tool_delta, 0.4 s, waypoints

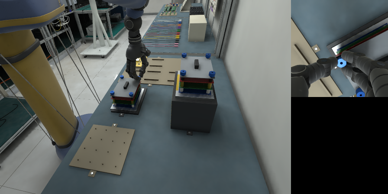R -65 433 730, 0 100 1, -70 0 -71, 6, tips 0 -15 176, 15 13 178, -15 15 178. Base. Camera 538, -4 62 78, 100 7 0

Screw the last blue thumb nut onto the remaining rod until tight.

R502501499501501589494t500507497i500495497m500495498 B500500500
